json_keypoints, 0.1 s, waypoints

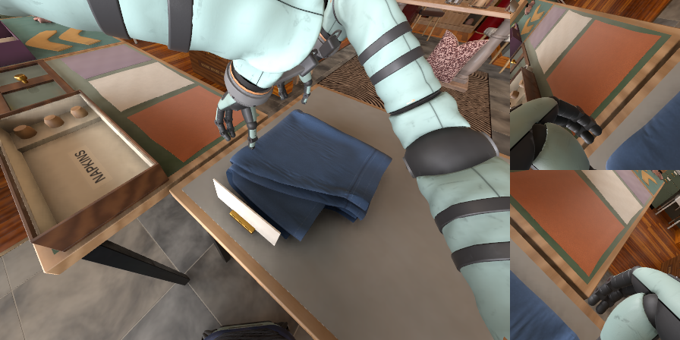R 716 -151 104, -13 -12 -98, 70 69 -18, 46, tips 12 10 104, 18 68 105, 3 68 105. L 569 -9 100, -13 -12 -98, -70 -69 17, 46, tips 12 -10 105, 18 -69 106, 3 -69 106. Base. Head -5 27. Camera 307 -9 333, 61 -8 -79, -8 -100 4
{"right": {"points": [731.2, -135.8, 221.9, 693.0, -173.4, 109.6, 739.0, -127.9, 97.9], "thumb": [12.1, 10.0, 104.4], "index": [17.9, 68.2, 105.2], "middle": [3.3, 68.4, 105.5]}, "left": {"points": [584.1, 4.5, 218.0, 545.5, -32.1, 105.5, 591.5, 13.5, 94.1], "thumb": [12.2, -10.4, 104.8], "index": [17.6, -68.6, 105.6], "middle": [3.4, -68.8, 105.6]}, "base": [0.0, 0.0, 0.000], "head": [-0.088, 0.472]}

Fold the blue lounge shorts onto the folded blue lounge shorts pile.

{"right": {"points": [721.4, -147.6, 250.0, 688.0, -180.6, 134.8, 734.3, -135.0, 126.9], "thumb": [12.3, 9.7, 104.4], "index": [17.9, 68.4, 105.3], "middle": [3.3, 68.5, 105.4]}, "left": {"points": [572.8, -3.6, 247.6, 539.2, -35.7, 132.3, 585.2, 9.8, 124.6], "thumb": [12.3, -10.1, 104.8], "index": [17.6, -68.9, 105.6], "middle": [3.4, -68.9, 105.6]}, "base": [-0.2, -0.2, 0.000], "head": [-0.085, 0.472]}
